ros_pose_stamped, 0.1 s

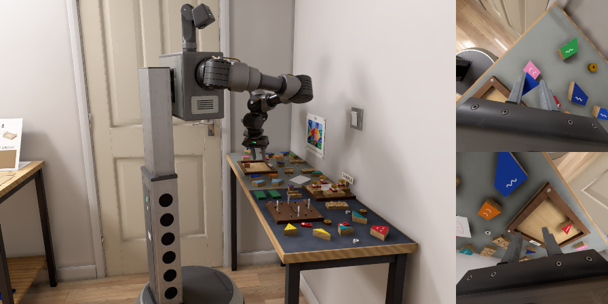R 387 -33 90, 30 22 -93, -60 80 0, 41. L 473 229 84, -9 37 -92, 97 25 0, 29. Base. Camera -476 -1504 527, 41 88 -23, 90 -43 -1
right_pose: {position: {x: 0.3870, y: -0.0327, z: 0.0896}, orientation: {x: -0.313, y: 0.931, z: 0.058, w: 0.179}}
right_gripper: {position: 0.0407}
left_pose: {position: {x: 0.4731, y: 0.2291, z: 0.0840}, orientation: {x: -0.600, y: -0.776, z: -0.121, w: 0.153}}
left_gripper: {position: 0.0294}
base: {forward: 0.0000, left: 0.0000, turn_left: 0.000}

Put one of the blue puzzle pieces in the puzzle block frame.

right_pose: {position: {x: 0.3903, y: -0.0895, z: 0.0950}, orientation: {x: -0.349, y: 0.925, z: 0.053, w: 0.144}}
left_pose: {position: {x: 0.4789, y: 0.1746, z: 0.0840}, orientation: {x: -0.573, y: -0.797, z: -0.114, w: 0.154}}
left_gripper: {position: 0.0237}
